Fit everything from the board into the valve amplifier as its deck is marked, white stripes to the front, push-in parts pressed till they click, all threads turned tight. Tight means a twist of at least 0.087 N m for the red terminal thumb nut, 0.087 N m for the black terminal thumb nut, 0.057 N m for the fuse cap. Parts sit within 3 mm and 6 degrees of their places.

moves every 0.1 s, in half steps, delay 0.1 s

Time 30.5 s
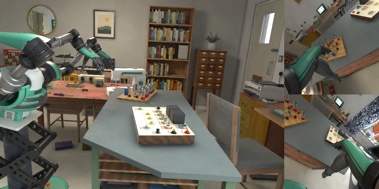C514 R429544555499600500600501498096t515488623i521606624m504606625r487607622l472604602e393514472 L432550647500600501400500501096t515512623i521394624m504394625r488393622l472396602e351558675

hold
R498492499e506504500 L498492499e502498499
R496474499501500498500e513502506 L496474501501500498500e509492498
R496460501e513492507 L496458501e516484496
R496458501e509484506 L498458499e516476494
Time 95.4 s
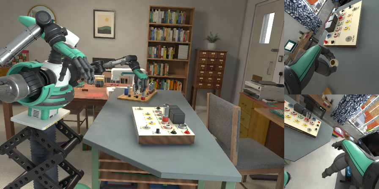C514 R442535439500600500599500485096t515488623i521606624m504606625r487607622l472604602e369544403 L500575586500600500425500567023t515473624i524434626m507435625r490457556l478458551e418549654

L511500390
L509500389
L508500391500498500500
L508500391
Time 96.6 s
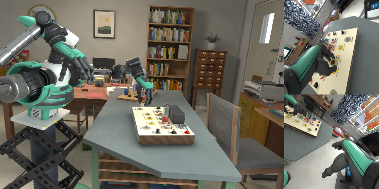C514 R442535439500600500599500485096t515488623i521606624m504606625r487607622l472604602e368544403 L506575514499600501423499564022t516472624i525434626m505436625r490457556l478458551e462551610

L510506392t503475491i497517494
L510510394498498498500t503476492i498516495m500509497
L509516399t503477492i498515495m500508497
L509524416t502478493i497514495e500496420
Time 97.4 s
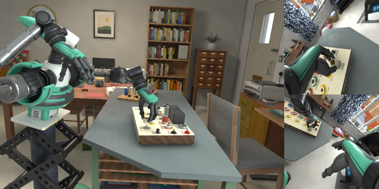C514 R442535439500600500599500485096t515488623i521606624m504606625r487607622l472604602e369544403 L510583479499600501422499562022t516473624i524435626m506436625r490457556l478458551e465550574

L500506502498500498500t502483495i498512496m500505498
hold
Lt502482495
Lt502480494i498513496m500507498
L502502502t502479493
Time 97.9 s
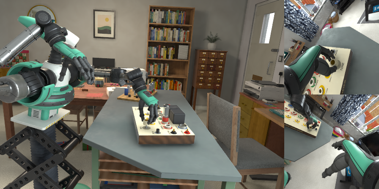C514 R442535439500600500599500485096t515488623i521606624m504606625r487607622l472604602e369544403 L510585479500600500422500562022t516473624i524435625m506436625r490457556l478458551e465551574

L503504505m500507497
L501506504i497513496
L500510502
L500512500
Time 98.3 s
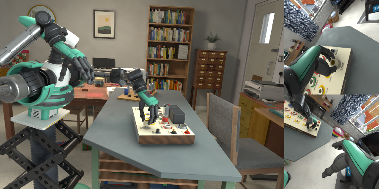C514 R442535439500600500599500485096t515488623i521606624m504606625r487607622l472604602e369544403 L511586479500600500422500563022t515472624i524435625m506436625r490457556l478458551e465552575

L500510500t502479493i498514495
L500510500t503478493m500508497
L500510500i498515495
L500510500
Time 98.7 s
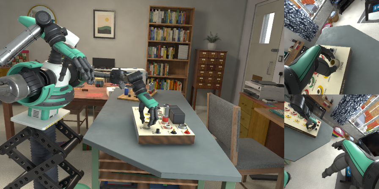C514 R442535439500600500599500485096t515488623i521606624m504606625r487607622l472604602e369544403 L511589479500600500422500563022t515473624i524435625m506436625r490457556l478458551e465553575

L498512502
L498516502t503474491i497516495m499509497
L500518500t503471489i497517494m499511496
L500522500t504468487i497519493m499512495
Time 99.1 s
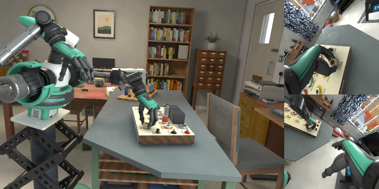C514 R441535439500600500599500485096t515488623i521606624m504606625r487607622l472604602e369544403 L510590479501600500422501563022t515472624i524435625m506436625r490457556l478458551e465554575

L500526502m500512495
L500528502502500502500
L498530502t504469488i498517495m500513495
L498534502
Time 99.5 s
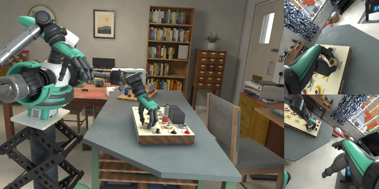C514 R441535439500600500599500485096t515488623i521606624m504606625r487607622l472604602e369544403 L510591479501600499422501563020t515471623i524435625m506437624r490457556l478458551e465555576

L498538502
L498542502t504472489i497516495m500512495
hold
L504502499502500500500t504474490m500511495
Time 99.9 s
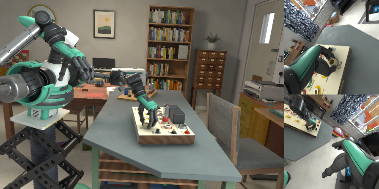C514 R441535439500600500599500485096t515488623i521606624m504606625r487607622l472604602e369544403 L510591480502600498422502562020t514471623i524435625m506437624r490457556l478458551e465555576

L502502498503500503500
hold
Lt504471489i498514496m500510496
R500500500
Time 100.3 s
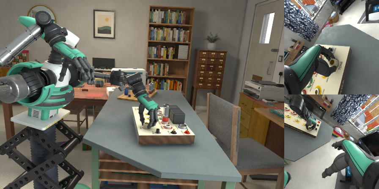C514 R442535439500600500599500485096t515488623i521606624m504606625r487607622l472604602e369544403 L510590479501600499422501562020t515472623i524436625m506437624r490457556l478458551e465555575

hold
Lt502478493i498511497m500508497
L500500500t501492498i499504499m500503499
L500496500t500501500i500499500m500499500
L500496500t500501500i500499500m500499500
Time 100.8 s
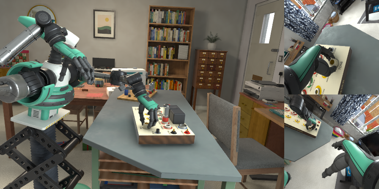C514 R442535439500600500599500485096t515488623i521606624m504606625r487607622l472604602e369544403 L510590479501600499422501562022t515472624i524435625m506436624r490457556l478458551e465555575

L500494500t500501500i500498500m500498500
L500480502t500501500i500498500
L499464504t500503500i500496500m500496500r500501501l500501501
L499454512m500496500r500502504l500500503
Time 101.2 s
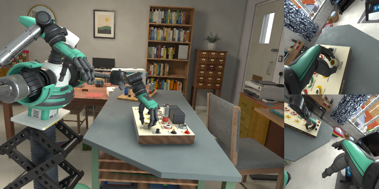C514 R442535439500600500599500485096t515488623i521606624m504606625r487607622l472604602e369544403 L511588479500600500422501562027t514475624i524432625m506434625r490457556l478458551e465554575

L498450526502498502500t501498501i499501500m500499501r500502510l501503508
L498454555502494500500t501493499i499505499m500504499r500501508
L496462581500490500500t500498500i500502500m500501500l501502505e504484571
L498472600500488500500t500494499i500503499m500503499r500500501
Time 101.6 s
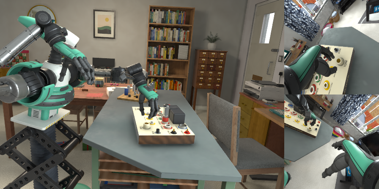C514 R442535439500600500599500485096t515488623i521606624m504606625r487607622l472604602e369544403 L510579485500600500421500561027t515474624i524432625m506432625r490460565l479461558e466550580

L495480610500486500500t500501501i500499501m500499501r500500501
L495490612502486502500
L495494612502488502500
L495498614502488502500e472502596
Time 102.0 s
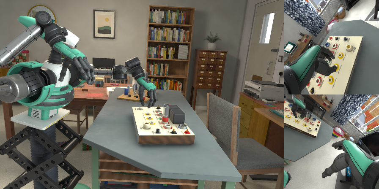C514 R442535439500600500599500485096t515488623i521606624m504606625r487607622l472604602e369544403 L509574508501600500415501553025t515472624i524433626m506433625r490460566l479461560e465550599

L497500614502486500500t500501500e466500595
L497500614502486500500e462502588
L495502614502486502500e454506586
L495500612500486502500e449502581
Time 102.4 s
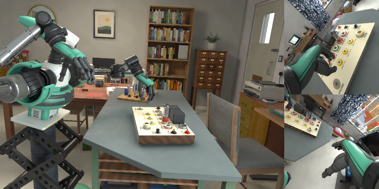C514 R442535439500600500599500485096t515488623i521606624m504606625r487607622l472604602e369544403 L508574532501600500410500544026t515474625i524432626m506433625r490460566l479461560e458551619

L495500612500486500500e444500575
L495500612502488500500e438500572
L497498612502488500500
L497500612500486502500
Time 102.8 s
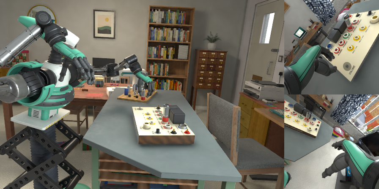C514 R442535439500600500599500485096t515488623i521606624m504606625r487607622l472604602e369544403 L507573556500600500406501535026t515474625i524432626m506433625r490460566l479461560e445551636

L495500610500486502500
L495498610502486500500
L495500612502488500500
L495498612500488500500
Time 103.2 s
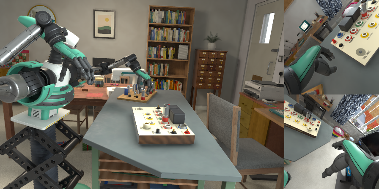C514 R442535439500600500599500485096t515488623i521606624m504606625r487607622l472604602e368544403 L506573580500600500403500525026t515474625i524432626m506433625r490460566l479461560e430550649

L497498612500486500500
L497498610500486500500
L495500610500486500500
L495500610500486500500
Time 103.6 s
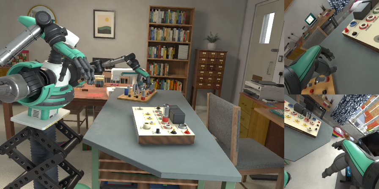C514 R442535439500600500599500485096t515488623i521606624m504606625r487607622l472604602e368544403 L505573604500600500401500516026t515474625i524432626m506433625r490460566l479461560e414548655

L495500612502486500500
L497498612502486500500
L497498610500488500500e464498506
L495500610500488500500
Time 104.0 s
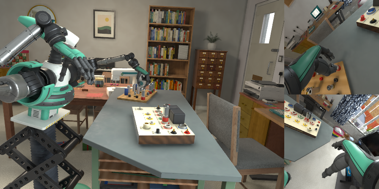C514 R442535439500600500599500485096t515488623i521606624m504606625r487607622l472604602e368544403 L504573628500600500400500505026t515474625i524432626m506433625r490460566l479461560e403545658

L495498612500486500500
L495500612500486500500
L497500612502486500500
L497504610502486500500
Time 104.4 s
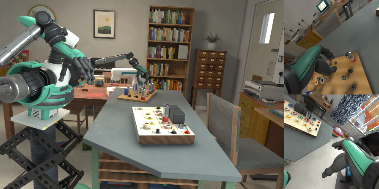C514 R442535439500600500599500485096t515488623i521606624m504606625r487607622l472604602e368544403 L503573652500600499400500496026t515474625i524432626m506433625r490460566l479461560e397545658

L496508608500486500500
L496516606500488500500
L497524602502488498500
L498534582502490498500
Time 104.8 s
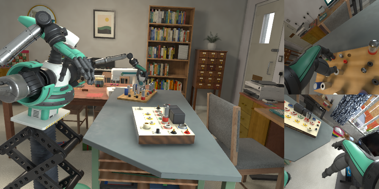C514 R442535439500600500599500485096t515488623i521606624m504606625r487607622l472604602e368544403 L502575675499600499401499486026t515474625i524432626m506433625r490460566l479461560e398545658

L497542559502492500500
L499540533
L499532512
L500520502
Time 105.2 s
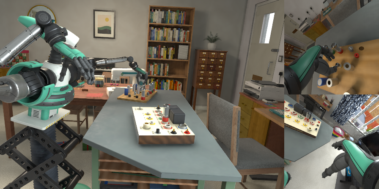C514 R442535439500600500599500485096t515488623i521606624m504606625r487607622l472604602e368544403 L501583689499600500402499481026t515474625i524432626m506433625r490460566l479461560e399545658

hold
hold
hold
L500506500
L498516500
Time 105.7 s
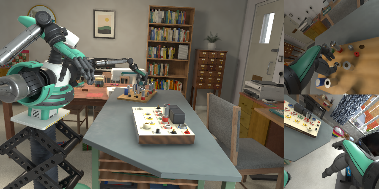C514 R442535439500600500599500485096t515488623i521606624m504606625r487607622l472604602e368544403 L501586689500600500402500481026t515474625i524432626m506433625r490460566l479461560e399545658

L498528500
L500534500t500496500i500505500m500503500
L500530498t500494500i500507500m500505500
L500518498i500507500m500505500
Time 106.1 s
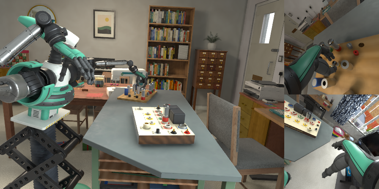C514 R442535439500600500599500485096t515488623i521606624m504606625r487607622l472604602e369544403 L501591689499600500402499481025t515473625i524433626m506433625r490460566l479461560e399545658

L500510500t500495500i500506500m500505500
L500506500t500499500i500503499
Lt501492498i499505498m500503499r500500499l500500499
Lt502484495i499508497m500506497r500500497l500500498
